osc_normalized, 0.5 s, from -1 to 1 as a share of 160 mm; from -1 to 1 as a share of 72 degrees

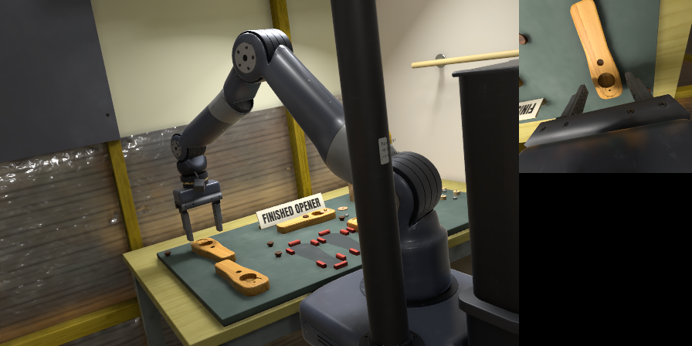R 581 172 73, 0 0 -100, -6 100 0, 72. Base. Camera -515 540 437, 88 -44 -20, -47 -87 -15

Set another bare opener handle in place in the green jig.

[0.004, -0.002, -0.129, 0.000, 0.000, 0.000, -0.31, 0.000, 0.000, 0.000]
